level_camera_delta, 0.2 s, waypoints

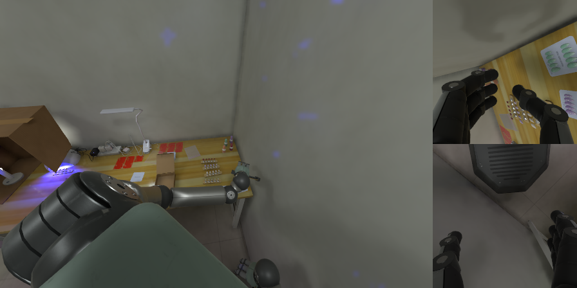R 162 855 48, 0 100 0, -80 0 59, 126, tips 0 -75 145, 23 74 147, 0 74 147, -23 74 147. L 149 709 520, 17 65 74, -28 75 -59, 21, tips 0 20 145, 23 -19 147, 0 -19 147, -23 -19 147. Camera 1634, 0 69 73, 100 0 0

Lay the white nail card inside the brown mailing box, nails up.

R500500500500500500500 L513511493483509495501t500500500i500500500m500500500r500500500
